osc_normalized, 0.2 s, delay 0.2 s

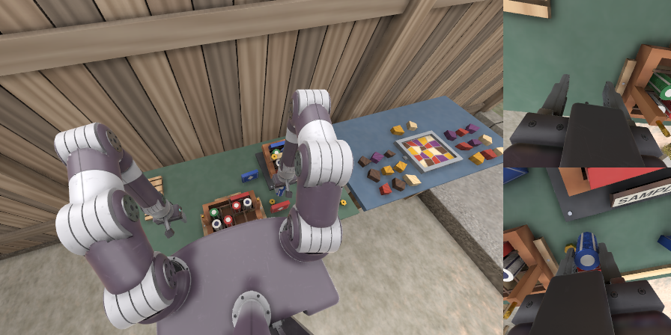R 322 -274 93, 1 0 -100, -6 -100 0, 38. L 313 222 101, 0 0 -100, -5 -100 0, 57. Base. Camera 8 -23 904, 50 -16 -85, -31 -95 0

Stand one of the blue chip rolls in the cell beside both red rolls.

[0.019, 0.217, 0.178, 0.007, -0.004, -0.161, 0.32, 0.000, 0.000, 0.000, 0.000, 0.000, 0.000, -0.22, 0.000, 0.000, 0.000]
